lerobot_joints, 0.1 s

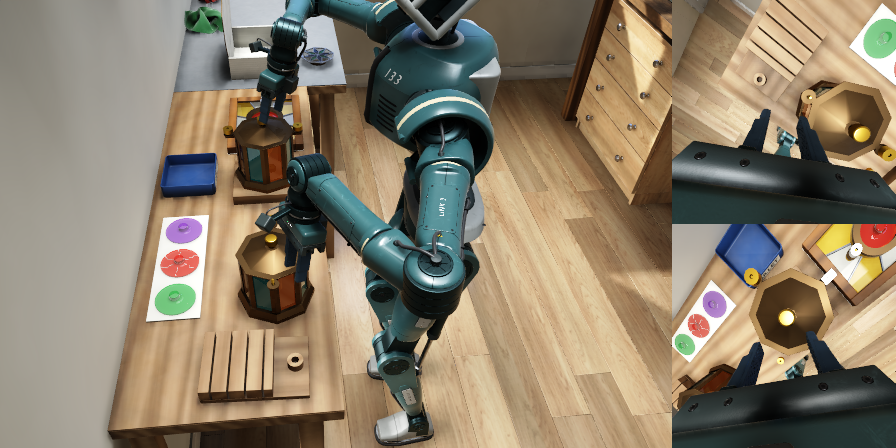R joints 87 50 -80 132 -100 96 110, 376 -169 237, 24 -3 -97, -49 -87 -10, 60. L joints 75 79 -75 139 -104 95 82, 325 313 197, 15 15 -98, 40 -91 -8, 38. Torso joints 491. Base. Camera 300 1080 1033, -5 -73 -69, -100 6 0
{"right_j1.pos": 87.4, "right_j2.pos": 50.4, "right_j3.pos": -79.7, "right_j4.pos": 132.0, "right_j5.pos": -99.9, "right_j6.pos": 96.5, "right_j7.pos": 110.1, "right_grip.pos": 55, "left_j1.pos": 74.6, "left_j2.pos": 79.4, "left_j3.pos": -75.3, "left_j4.pos": 139.5, "left_j5.pos": -104.3, "left_j6.pos": 94.9, "left_j7.pos": 82.5, "left_grip.pos": 34, "t1.pos": 491.2, "forward.pos": 0.0, "left.pos": 0.0, "turn_left.pos": 0.0}

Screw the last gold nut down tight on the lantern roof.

{"right_j1.pos": 87.4, "right_j2.pos": 65.3, "right_j3.pos": -78.1, "right_j4.pos": 135.7, "right_j5.pos": -100.7, "right_j6.pos": 93.3, "right_j7.pos": 90.9, "right_grip.pos": 55, "left_j1.pos": 75.2, "left_j2.pos": 65.7, "left_j3.pos": -79.0, "left_j4.pos": 138.4, "left_j5.pos": -104.6, "left_j6.pos": 97.1, "left_j7.pos": 89.8, "left_grip.pos": 34, "t1.pos": 493.5, "forward.pos": 0.0, "left.pos": -0.1, "turn_left.pos": 0.0}
